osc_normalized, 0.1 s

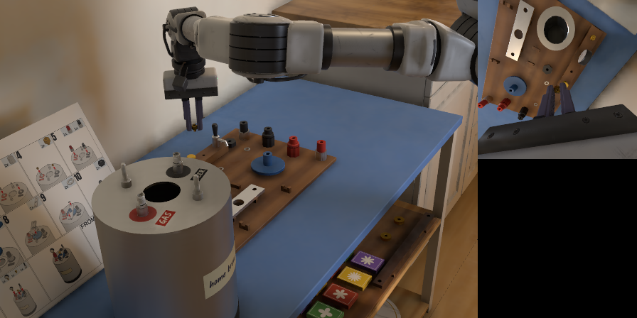R 810 -61 157, 0 0 -100, 88 47 0, 12. Base. Camera 215 1001 776, 36 -78 -51, -92 -39 -5

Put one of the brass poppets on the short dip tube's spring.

[-0.038, 0.112, 0.087, 0.000, 0.000, 0.000, 1.00, 0.000, 0.000, 0.000]
